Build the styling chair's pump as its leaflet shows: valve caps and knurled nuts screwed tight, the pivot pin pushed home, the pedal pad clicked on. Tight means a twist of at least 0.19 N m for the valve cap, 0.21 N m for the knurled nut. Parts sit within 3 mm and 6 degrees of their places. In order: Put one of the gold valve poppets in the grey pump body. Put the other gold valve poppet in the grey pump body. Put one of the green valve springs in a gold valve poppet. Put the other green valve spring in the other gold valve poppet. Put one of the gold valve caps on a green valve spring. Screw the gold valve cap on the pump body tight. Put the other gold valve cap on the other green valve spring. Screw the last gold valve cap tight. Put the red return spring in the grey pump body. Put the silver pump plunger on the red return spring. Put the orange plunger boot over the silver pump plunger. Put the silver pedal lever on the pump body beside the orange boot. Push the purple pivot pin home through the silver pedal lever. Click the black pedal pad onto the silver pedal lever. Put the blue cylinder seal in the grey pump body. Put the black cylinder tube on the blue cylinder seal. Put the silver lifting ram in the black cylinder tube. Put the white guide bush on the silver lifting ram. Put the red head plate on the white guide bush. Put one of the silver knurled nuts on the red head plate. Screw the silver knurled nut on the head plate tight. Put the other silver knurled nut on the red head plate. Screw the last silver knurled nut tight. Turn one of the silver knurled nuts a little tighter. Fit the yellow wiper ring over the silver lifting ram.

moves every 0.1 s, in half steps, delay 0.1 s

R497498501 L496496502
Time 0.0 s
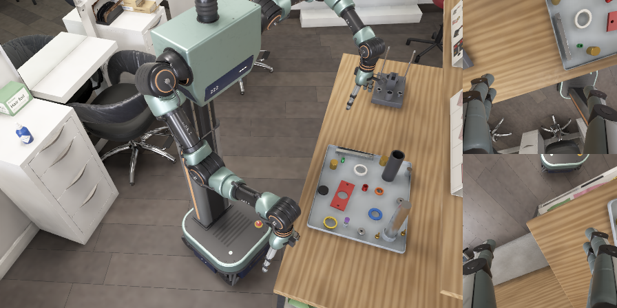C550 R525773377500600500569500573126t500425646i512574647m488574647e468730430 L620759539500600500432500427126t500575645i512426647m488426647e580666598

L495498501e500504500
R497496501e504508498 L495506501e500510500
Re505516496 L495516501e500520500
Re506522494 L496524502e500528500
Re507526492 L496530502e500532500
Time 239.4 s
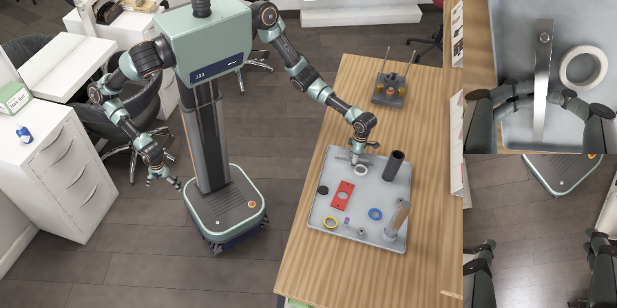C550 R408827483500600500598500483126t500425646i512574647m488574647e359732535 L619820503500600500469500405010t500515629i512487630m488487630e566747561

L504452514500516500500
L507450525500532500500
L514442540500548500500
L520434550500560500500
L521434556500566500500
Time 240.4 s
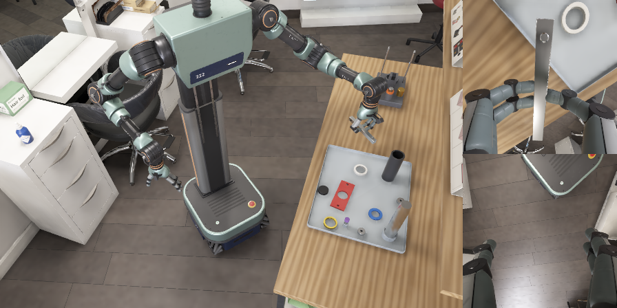C550 R408827484500600500598500483126t500425646i512574647m488574647e359732535 L627790523500600500407500462010t500515629i512487630m488487630e578738585

L504480514500518500500
L500490504
hold
hold
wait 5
B500503501
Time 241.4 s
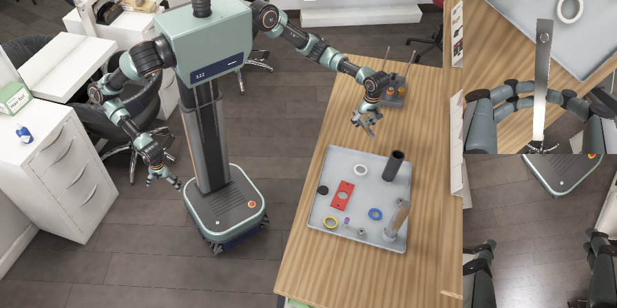C550 R408827484500600500598500483126t500425646i512574647m488574647e359732535 L628787525500600500404500473010t500515629i512487630m488487630e581734589

B500513505
Li500513492m500513493 B499527511
B498541516
B498552520
B498559522
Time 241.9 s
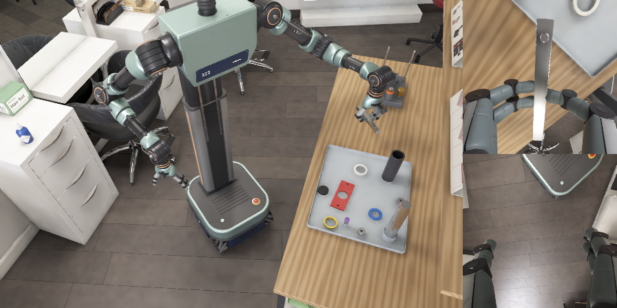C550 R418828487500600500599500485126t500425646i512574647m488574647e369732537 L636787534501600500404501470010t500515629i512487630m488487630e589734598

L501498505499500502500 B498562524
B498559523
B498555522
B498546518
B498535514
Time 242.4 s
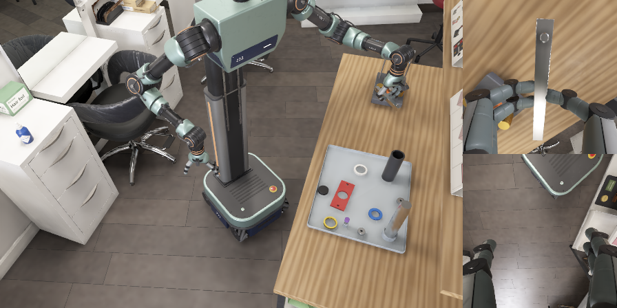C550 R452827502499600500600501494126t500425646i512574647m488574647e397732547 L666788568499600500407499462010t500515629i512487630m488487630e612734626

B499521508
hold
hold
hold
hold
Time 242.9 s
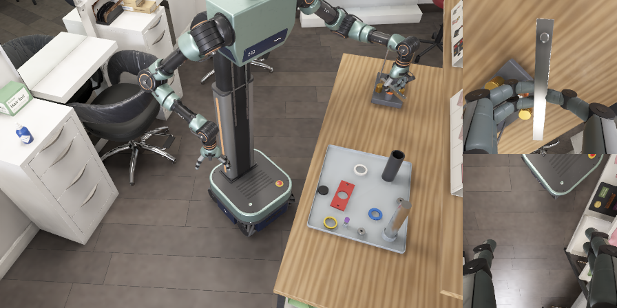C550 R462827507500600500600500497126t500425646i512574647m488574647e406732550 L674788579499600500408499460010t500515629i512487630m488487630e618734635

hold
hold
hold
hold
hold
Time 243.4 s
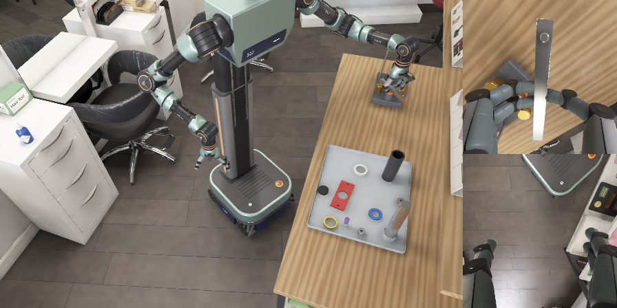C550 R462827507500600500600500496126t500425646i512574647m488574647e406732550 L674788579499600500408499460010t500515629i512487630m488487630e618734635

hold
L501492514500516500500
L506492529499532497500
L512490548498552496500
L515488559498566496500
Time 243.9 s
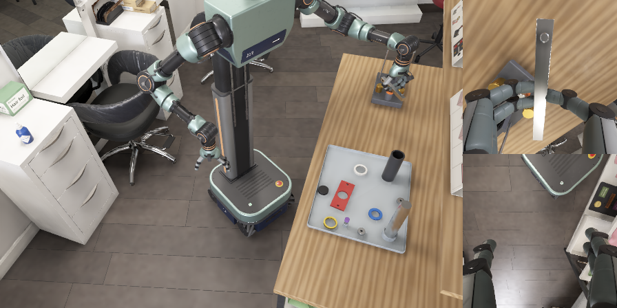C550 R462827506500600500600500496126t500425646i512574647m488574647e406732550 L674787581500600500404500471010t500515629i512487630m488487630e619732638

L515488559498568496500
L516492553499566497500
L513502533499554497500
L511510518500540496500
L504506505499520497500
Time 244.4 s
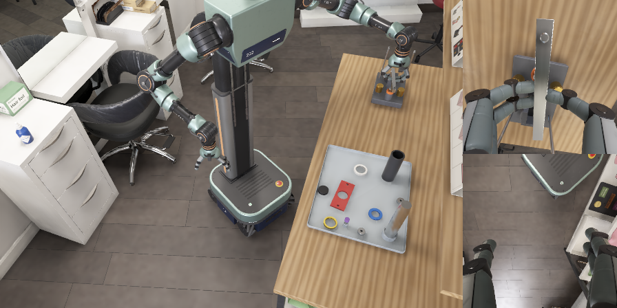C550 R462827507500600500600500496126t500425646i512574647m488574647e406732550 L679786594502600497404503528010t500515629i512487630m488487630e621719651

L499500502
hold
hold
hold
L500500500503500499500
L500504500
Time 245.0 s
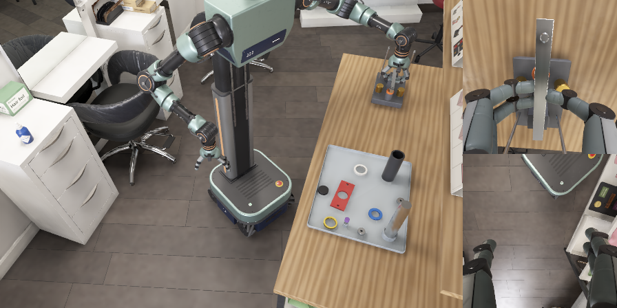C550 R462827507500600500600500496126t500425646i512574647m488574647e406732550 L680788595503600497407504536010t500515629i512487630m488487630e621719652

L498506499
L498506499
L497506501
L497506501
L497506501
